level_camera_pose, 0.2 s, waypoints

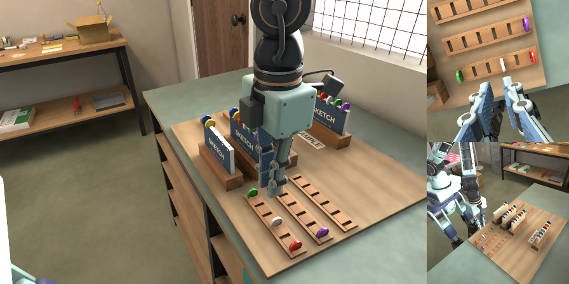R 76 331 356, 0 100 0, 41 0 -91, 17. Base. Camera 457, -4 56 83, 100 7 0
R519583339500600500541500409017 B500500500

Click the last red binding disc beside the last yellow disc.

R525589329500600500541500409017
